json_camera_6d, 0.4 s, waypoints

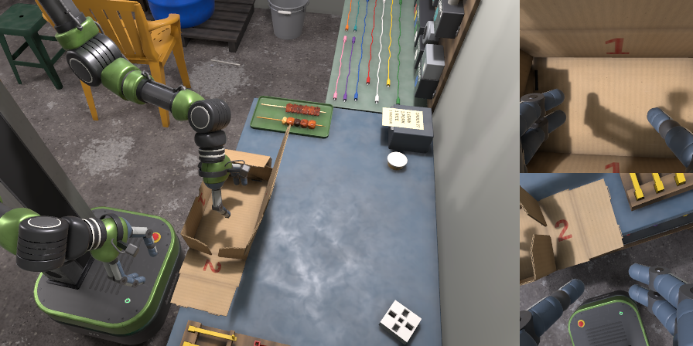R -249 196 847, 37 60 71, -42 79 -45, 44, tips 0 -31 145, 12 31 147, -12 30 147. L -68 60 1014, 29 59 75, -31 80 -50, 81, tips 0 50 145, 12 -49 146, -12 -48 147. Base. Camera 1684, -4 -61 -79
{"right": {"position": [-0.249, 0.196, 0.847], "rotation": [0.826, 0.132, -0.548, -0.423, 0.787, -0.449], "gripper": 0.044, "thumb": [0.000, -0.031, 0.145], "index": [0.012, 0.031, 0.147], "middle": [-0.012, 0.030, 0.147]}, "left": {"position": [-0.068, 0.060, 1.014], "rotation": [0.903, 0.089, -0.421, -0.314, 0.804, -0.504], "gripper": 0.081, "thumb": [0.000, 0.050, 0.145], "index": [0.012, -0.049, 0.146], "middle": [-0.012, -0.048, 0.147]}, "base": [0.000, 0.000, 0.000]}

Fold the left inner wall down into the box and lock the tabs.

{"right": {"position": [-0.197, 0.134, 0.876], "rotation": [0.845, 0.095, -0.527, -0.386, 0.789, -0.478], "gripper": 0.084, "thumb": [0.000, -0.051, 0.146], "index": [0.012, 0.051, 0.147], "middle": [-0.012, 0.050, 0.147]}, "left": {"position": [-0.075, 0.017, 0.985], "rotation": [0.902, 0.074, -0.426, -0.317, 0.783, -0.535], "gripper": 0.050, "thumb": [0.000, 0.032, 0.145], "index": [0.012, -0.031, 0.146], "middle": [-0.012, -0.031, 0.147]}, "base": [0.000, 0.000, 0.001]}
